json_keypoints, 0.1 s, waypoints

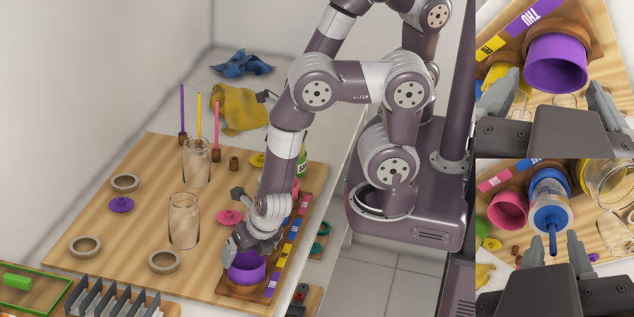R 335 -21 213, 26 -6 -96, 24 97 0, 34. L 335 193 96, 31 -29 -90, 70 72 1, 94. Base. Camera -24 1515 1211, 24 -81 -53, -96 -29 2
{"right": {"points": [303.1, -13.6, 328.3, 328.2, -47.3, 212.7, 340.9, 5.0, 212.7]}, "left": {"points": [297.7, 227.8, 205.0, 374.6, 233.6, 96.9, 295.2, 151.8, 96.0]}, "base": [0.0, 0.0, 0.000]}

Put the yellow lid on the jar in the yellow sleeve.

{"right": {"points": [302.0, -16.6, 373.6, 326.9, -50.2, 258.0, 340.2, 1.9, 258.2]}, "left": {"points": [302.0, 219.3, 261.2, 378.8, 224.8, 152.9, 298.8, 143.6, 152.1]}, "base": [0.0, 0.2, 0.000]}
